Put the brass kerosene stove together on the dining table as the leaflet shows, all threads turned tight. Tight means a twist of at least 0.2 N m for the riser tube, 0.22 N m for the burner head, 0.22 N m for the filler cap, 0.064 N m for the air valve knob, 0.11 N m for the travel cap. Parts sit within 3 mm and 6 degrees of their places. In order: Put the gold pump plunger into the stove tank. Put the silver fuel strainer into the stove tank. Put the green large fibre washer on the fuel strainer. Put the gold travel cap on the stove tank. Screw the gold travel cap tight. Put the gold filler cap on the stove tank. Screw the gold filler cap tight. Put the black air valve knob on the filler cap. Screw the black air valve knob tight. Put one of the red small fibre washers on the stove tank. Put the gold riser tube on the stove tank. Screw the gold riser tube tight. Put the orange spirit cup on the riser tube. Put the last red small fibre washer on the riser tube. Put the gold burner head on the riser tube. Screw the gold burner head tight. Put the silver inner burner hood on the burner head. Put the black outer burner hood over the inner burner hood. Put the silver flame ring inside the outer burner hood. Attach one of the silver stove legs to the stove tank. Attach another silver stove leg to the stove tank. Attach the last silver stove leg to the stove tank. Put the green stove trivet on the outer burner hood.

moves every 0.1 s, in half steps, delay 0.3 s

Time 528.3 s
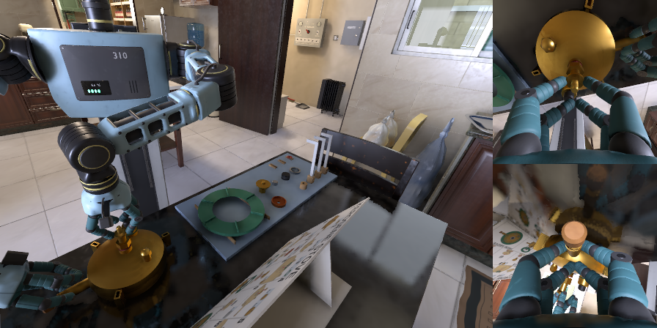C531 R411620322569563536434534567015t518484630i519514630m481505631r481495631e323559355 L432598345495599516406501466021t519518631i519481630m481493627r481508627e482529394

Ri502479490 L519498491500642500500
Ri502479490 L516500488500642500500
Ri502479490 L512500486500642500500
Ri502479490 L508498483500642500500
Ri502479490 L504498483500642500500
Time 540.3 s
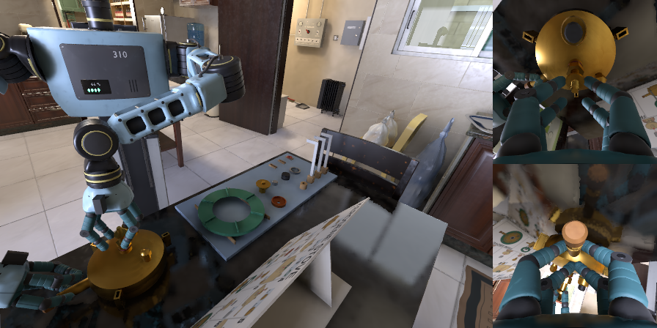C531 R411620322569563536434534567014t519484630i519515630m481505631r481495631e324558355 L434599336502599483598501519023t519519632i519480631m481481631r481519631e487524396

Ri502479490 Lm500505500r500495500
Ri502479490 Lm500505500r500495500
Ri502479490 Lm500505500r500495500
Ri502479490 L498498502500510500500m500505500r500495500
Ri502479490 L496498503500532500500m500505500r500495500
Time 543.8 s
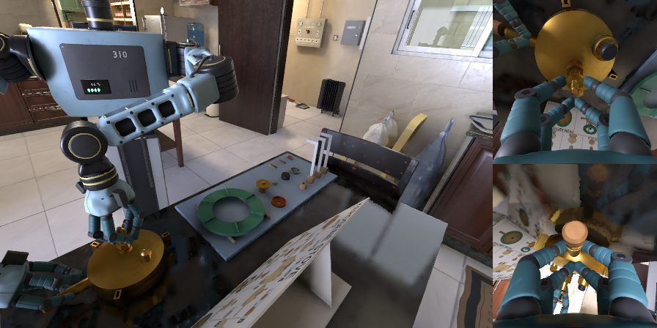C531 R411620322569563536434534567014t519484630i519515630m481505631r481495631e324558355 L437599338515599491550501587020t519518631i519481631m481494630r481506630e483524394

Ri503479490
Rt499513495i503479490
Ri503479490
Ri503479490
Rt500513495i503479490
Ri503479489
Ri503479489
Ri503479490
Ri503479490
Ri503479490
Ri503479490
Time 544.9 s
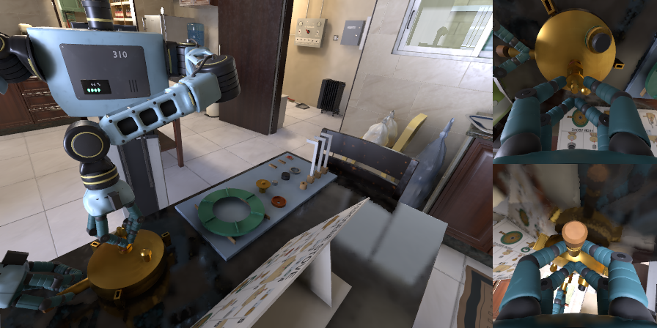C531 R411620322569563536434534567014t518484630i519515630m481505631r481495631e324558355 L437599337513599488566500575022t519519631i519481631m481493631r481507631e484524394

Ri503479490 Lt500495499i500507498m500506498r500494498
Ri503479490 Lt500499500i500501500m500501500r500499500
Ri503479490 Lt500502500i500498500m500498500r500502500
Ri503479490 Lt500504500i500496500m500496500r500504500
Ri503479490 Lt500509500i500491500m500486500r500514500
Ri503479490 L501500504t500510500i500490500m500482500r500518500
Ri503479490 Lt500504500i500495500
Ri503479490 Li500499500m500491500r500509500
Ri503479490 Lt500498500i500502500
Ri503479490
Ri503479490 L501498504500490500500r500501500
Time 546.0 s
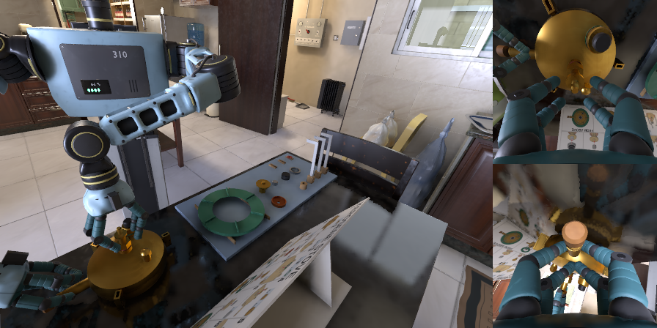C531 R411620322569563536434534567014t518484630i519515630m481505631r481495631e324558355 L437599337512599488566500575041t519529631i519472631m481476631r481523631e484524394

Ri503479490 L503498506500470500500
Ri503479490 L505498509500438500500
Ri503479490 L506500515500404500500
Ri503479490 L505500520500376500500
Ri503479490 L503498522500364498500
Ri502479490 L499498522500358498500
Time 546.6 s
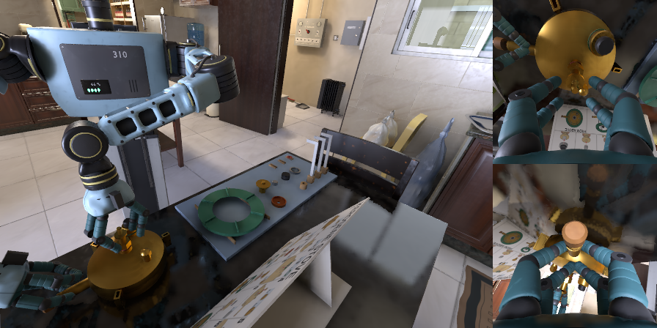C531 R411620322569563536434534567014t518484630i519515630m481505631r481495631e324558355 L437599338514599491554500584037t519527631i519473631m481474631r481526631e483524394

Ri502479490 L497498521500358498500
Ri502479490 L491498519500358500500e489508495
Ri502479490 L488500518500358500500
Ri502479490 L486498514500356500500
Ri502479490 L485498510500356498500
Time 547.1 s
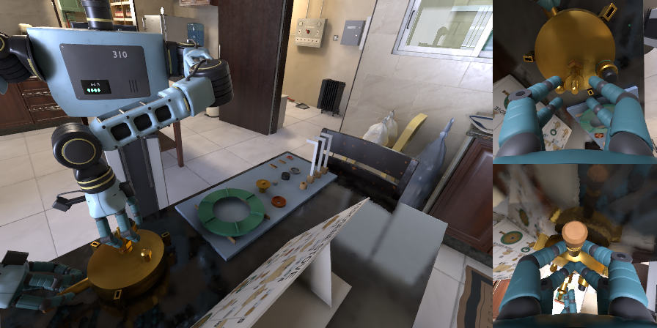C531 R411620322569563536434534567014t518484630i519515630m481505631r481495631e324558355 L437599342516598506462500592037t519527631i519473631m481474631r481526631e480527393

Ri502479490 L483498508500356498500
Ri502479490 L482498504500358500500
Ri502479490 L482498501500358500500
Ri502479490 L483500496500356500500
Ri502479490 L485500492500356500500
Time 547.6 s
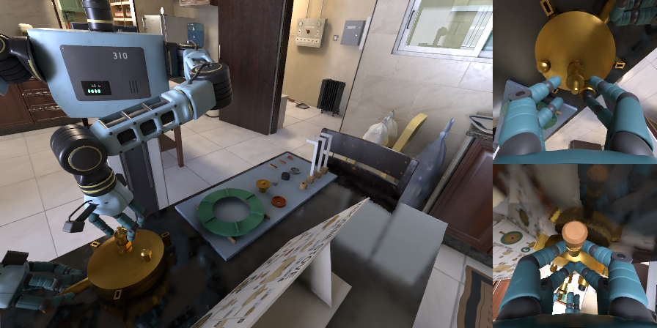C531 R411620322569563536434534567014t518484630i519515630m481505631r481495631e323559355 L434599344503598517401501513037t519527631i519473631m481474631r481526631e480528393

Ri502479490 L488498489500356502500
Ri502479490 L492498487501358506500
Ri502479490 L496496484501358510500
Ri502479490 L500496484502358514500
Ri502479490 L504496485500358516500e540492525
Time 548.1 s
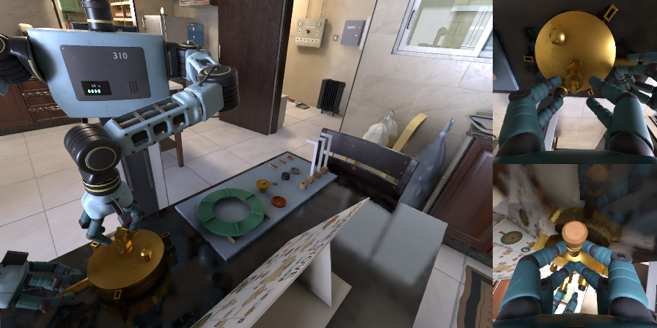C531 R411620322569563536434534567014t518484630i519515630m481505631r481495631e323559355 L430599343487599511440501420037t519527631i519473631m481474631r481526631e485530395

Ri502479490 L508496487497358519500
Ri502479490 L511496490492358517500
Ri502479490 L513496494488358516500
Ri502479490 L514498496486360512500
Ri502479490 L512506498487382510500
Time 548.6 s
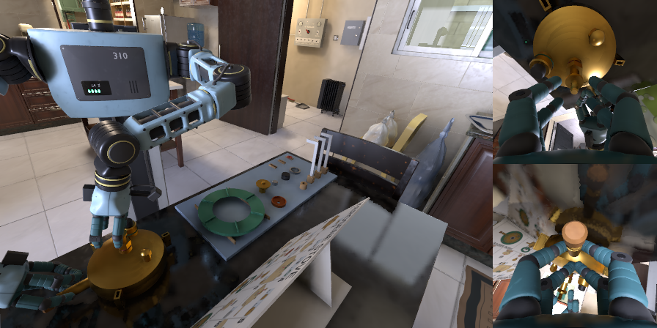C531 R411620322569563536434534567014t518484630i519515630m481505631r481495631e323559355 L429599339477597490538500408037t519527631i519473631m481474631r481526631e493529400

Ri502479490 L506524499491426507500
Ri502479490 L502536502
Ri502479490 L501538504498488500500
Ri502479490 L501528504t500494500i500505500m500505500r500496500
Ri502479490 L501516504
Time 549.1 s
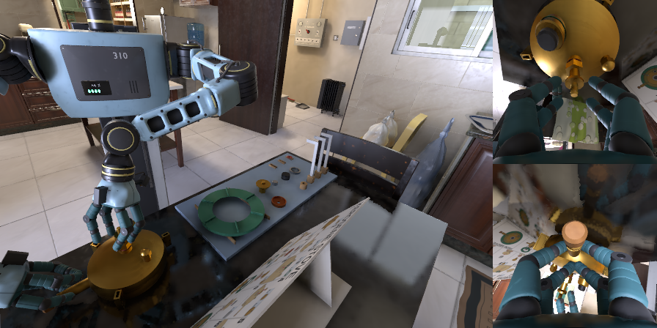C531 R411620322569563536434534567014t518484630i519515630m481505631r481495631e324559355 L432600337490593465596500473037t519527631i519473631m481474631r481526631e496528402

Ri502479490 Lt500494500i500505500r500496500
Ri502479490 Lt500494500i500505500m500505500r500496500
Ri502479490 Lt500494500i500505500m500505500r500496500
Ri502479490 Lt500499499i500505500r500496500
Ri502479490 Lt500500499i500500499m500505500r500496500
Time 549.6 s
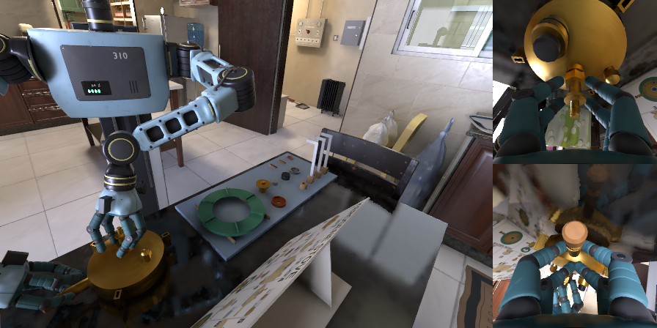C531 R411620322569563536434534567014t518484630i519515630m481505631r481495631e323559355 L432605337492593464598500478027t519521631i519478631m481478631r481523631e495531402

Ri501479490 Li500500499m500505500r500496500
Ri501479490 Lr500496500
Ri501479490 Lm500505500r500496500
Ri501479490 Lm500505500r500496500
Ri501479490 Lr500496500
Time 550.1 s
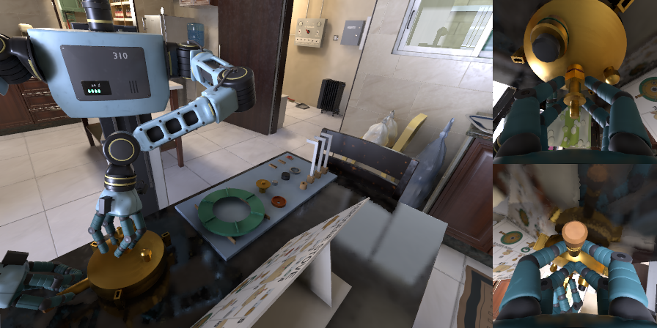C531 R411620322569563536434534567014t518484630i519515630m481505631r481495631e323559355 L432606337492593464597500478024t519520631i519479631m481485631r481517631e495531402

Ri501479490 Lm500505500r500496500
Ri501479490 Lm500505500r500496500
Ri501479490 Lr500496500
Ri501479490 Lt500498499i500503499m500502499r500498499
Lt500491497i500513496m500510494r500490495
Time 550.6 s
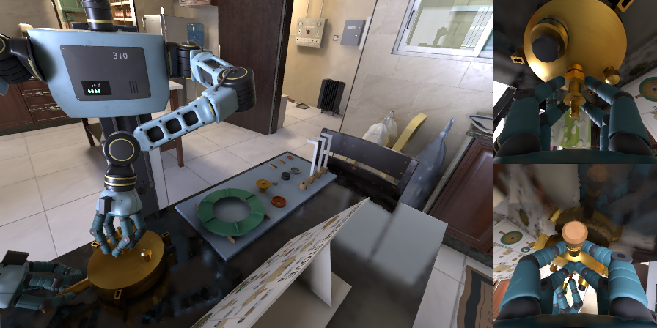C531 R411620322569563536434534567014t518484630i519515630m481505631r481495631e323559355 L432606337491593464597500478024t519520631i519479631m481491631r481512631e495531402

Lt500485495i500522492m500519489r500482490
L498498502500510500500t500483493i500525489m500522486r500479487
L497498505500534500500m500520487r500480488
L495498505500564500500m500520487r500479488
L493498509500600500500m500520488r500480489
L491498511500624500500
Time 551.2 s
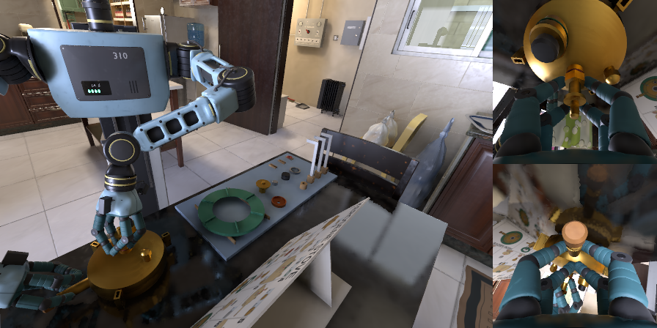C531 R411620322569563536434534567014t518484630i519515630m481505631r481495631e323559355 L432606337490593464597500475020t519518630i519482630m481496629r481507629e495531402

L492498513500638502500
L494498515500644502500
L496498517500646502500
L501498518498646502500
L502498518500646502500
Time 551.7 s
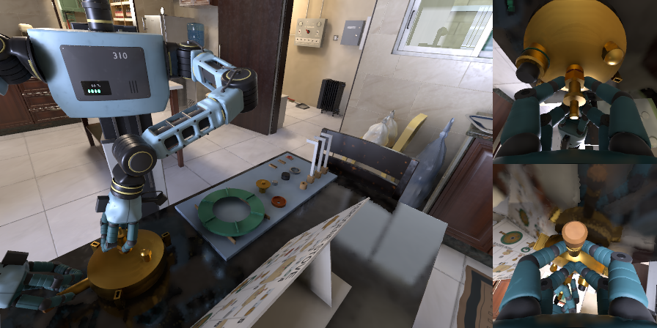C531 R411620322569563536434534567014t518484630i519515630m481505631r481495631e323559355 L430606338469593482551501414020t519518630i519481630m481497629r481507629e496532403

L506498517500646502500
L508498515500646502500
L510498513500634502500
L510498511500612500500
L509498507500580498500
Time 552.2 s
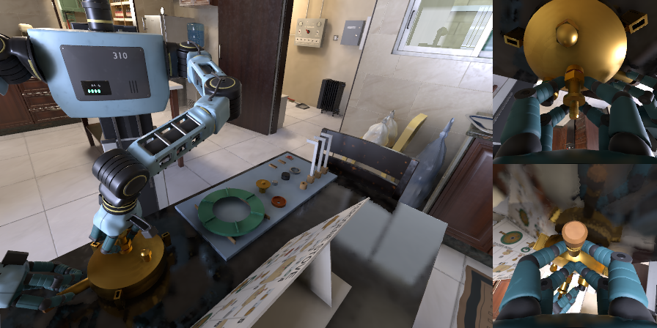C531 R411620322569563536434534567014t518484630i519515630m481505631r481495631e324559355 L430606342468593520449501414020t519517630i519481630m481497629r481507629e486537397

L507498505500546498500
hold
hold
hold
hold
